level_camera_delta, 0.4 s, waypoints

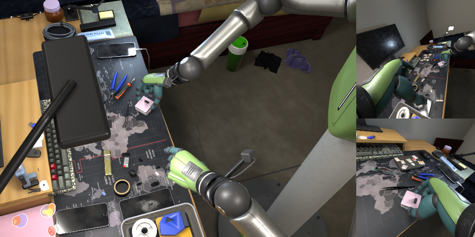R -37 1116 803, -24 92 -31, -83 -2 56, 28, tips 15 18 124, 14 76 125, 6 45 63, -10 42 56, -22 42 51. L 73 896 456, -7 89 45, 81 31 -50, 62, tips 15 6 124, 15 -99 125, 7 -44 74, -10 -40 66, -22 -39 60. Camera 1144, 6 83 55, 100 -7 0

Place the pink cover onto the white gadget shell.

R500505500500500500485t501513498i501486498m500500500r499500500l500500500 L500500500500500500499t500499500m500500500r500501499l500500500
